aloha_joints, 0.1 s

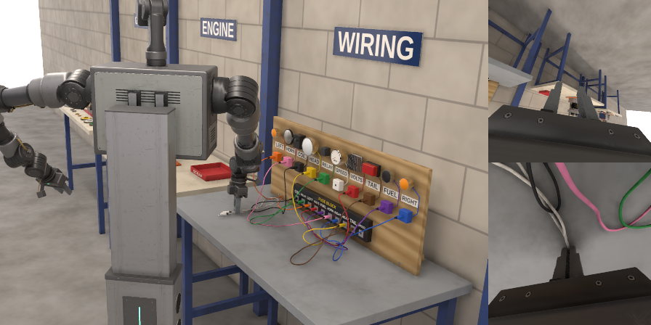R joints 43 0 -11 30 -34 -71 -79, 615 -180 18, -3 5 -100, -88 -47 0, 3. L joints 19 84 -84 110 20 -14 70, 383 487 137, 68 -18 -71, 26 97 0, 30. Torso joints 936. Base. Camera -1596 -484 865, 95 12 -27, 13 -99 3
[0.330, 1.459, -1.473, 1.924, 0.348, -0.253, 1.220, 0.27, 0.755, 0.002, -0.184, 0.530, -0.588, -1.245, -1.371, 0.03, 0.936, 0.000, 0.000, 0.000]

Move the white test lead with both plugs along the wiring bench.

[0.329, 1.460, -1.474, 1.925, 0.350, -0.252, 1.219, 0.27, 0.639, 0.015, -0.144, 0.794, -0.743, -1.402, -1.248, 0.00, 0.936, 0.000, 0.000, 0.000]
